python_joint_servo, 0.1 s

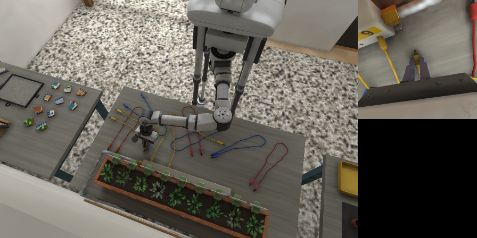R joints -20 93 92 101 106 83 -76, 761 -262 16, 34 -3 -94, -10 -100 -1, 12. Torso joints 603. Base. Camera 1095 82 1169, -43 -18 -89, -33 94 -3
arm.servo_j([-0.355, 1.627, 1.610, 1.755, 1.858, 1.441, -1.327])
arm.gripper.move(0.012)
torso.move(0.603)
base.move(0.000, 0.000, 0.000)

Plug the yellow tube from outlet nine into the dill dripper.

arm.servo_j([-0.359, 1.646, 1.589, 1.757, 1.835, 1.457, -1.320])
arm.gripper.move(0.000)
